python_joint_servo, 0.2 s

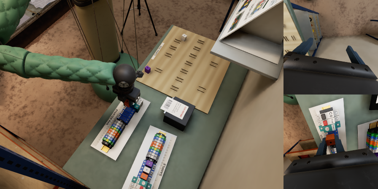R joints 61 62 -77 108 -107 82 -63, 700 -374 118, 0 0 -100, 95 32 0, 26. L joints 6 106 -25 128 91 -65 34, 498 548 253, 0 0 -100, 0 100 0, 110. Torso joints 866. Base. Camera 1075 -625 953, -37 34 -86, 67 74 0
right.servo_j([1.072, 1.084, -1.343, 1.892, -1.859, 1.438, -1.100])
right.gripper.move(0.026)
left.servo_j([0.101, 1.848, -0.436, 2.235, 1.594, -1.139, 0.588])
left.gripper.move(0.110)
torso.move(0.866)
base.move(0.000, 0.000, 0.000)

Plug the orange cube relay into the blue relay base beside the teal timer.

right.servo_j([1.052, 1.076, -1.349, 1.878, -1.876, 1.411, -1.110])
right.gripper.move(0.016)
left.servo_j([0.100, 1.847, -0.435, 2.234, 1.594, -1.140, 0.588])
base.move(0.000, 0.000, 0.001)
